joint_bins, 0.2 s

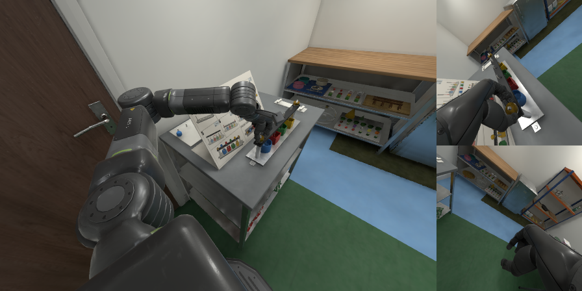R joints 140 71 -104 103 -89 82 -148, 473 -370 323, 1 0 -100, 100 0 1, 12, tips 14 28 125, 15 66 126, 6 43 74, -10 41 66, -22 39 60. L joints 98 72 -88 121 63 -71 56, 476 304 131, -1 0 -100, -100 -5 1, 20, tips 16 -28 124, 23 -63 125, 6 -64 125, -10 -43 56, -22 -42 51. Torso joints 228. Base. Head 50 41. Camera 96 64 519, 42 58 -70, 76 -64 -8

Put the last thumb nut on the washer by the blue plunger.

128 128 128 128 128 128 128 31 128 128 128 128 128 128 128 128 128 128 128 128 128 128 128 125 137 130 113 174 161 30 14 128 128 128 128 128 128 128 128 128 128 128 128 128 128 128 128 128 128 128 128 128
